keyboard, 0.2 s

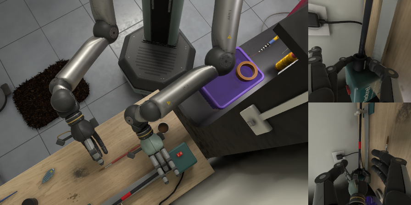R -189 879 37, 47 43 -77, -25 90 35, 59, tips 0 -39 145, 23 37 146, 0 38 146, -23 38 147. L 45 938 0, 46 46 -76, -24 89 39, 27, tips 0 24 144, 23 -93 137, 0 -21 145, -23 -93 137. Camera 1011, 1 97 26, 100 -1 0

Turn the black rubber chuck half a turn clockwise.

L> d1 r1 s1 i8 j5 x15 index 0 4 2 ring 0 4 2
